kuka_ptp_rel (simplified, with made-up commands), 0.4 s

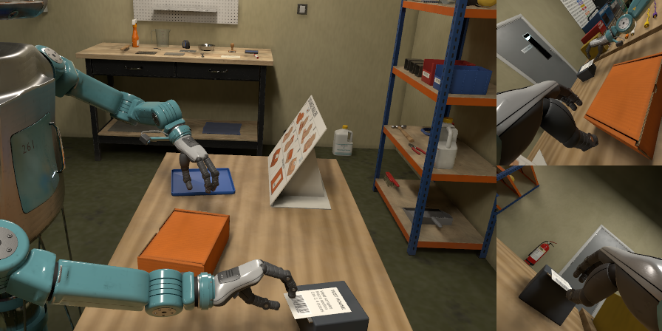R joints 52 39 -66 63 -84 -23 149, 708 -288 100, 78 13 -62, 61 10 79, 26, tips 15 27 124, 21 67 125, 4 68 125. L joints 50 43 -54 115 44 -54 21, 507 104 142, 18 -16 -97, -74 63 -24, 65, tips 15 -7 124, 22 -86 126, 4 -86 125. Torso joints 317. Base. Camera 637 -997 657, 0 93 -38, 100 2 4

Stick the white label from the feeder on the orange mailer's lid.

R: PTP_REL {A1 3.10, A2 -7.58, A3 -2.36, A4 -12.89, A5 -5.71, A6 -1.80, A7 7.12}
L: GRIP(64.6)
